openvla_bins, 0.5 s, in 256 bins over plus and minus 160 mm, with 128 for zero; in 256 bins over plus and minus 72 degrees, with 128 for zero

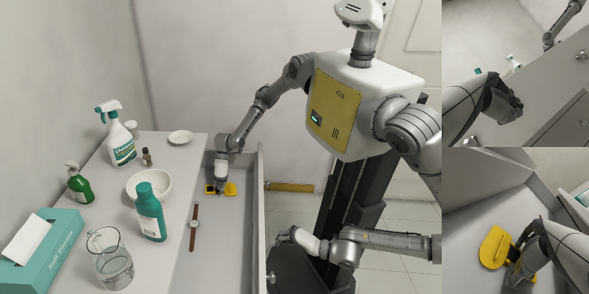R 1 200 1374, -12 80 59, -5 59 -81, 23, tips 15 22 123, 17 76 122, 7 47 77, -11 44 68. L 227 353 1063, -62 40 67, 65 74 17, 0, tips 17 -42 134, 25 -52 135, 7 -54 135, -11 -56 131. Camera 984, -2 -81 -59

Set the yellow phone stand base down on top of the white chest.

129 123 124 128 128 128 34 130 132 128 128 124 129 128 128 131 128 127 131 128 128 128 128 128 128 0 128 128 128 128 128 128 128 128 128 128 128 128
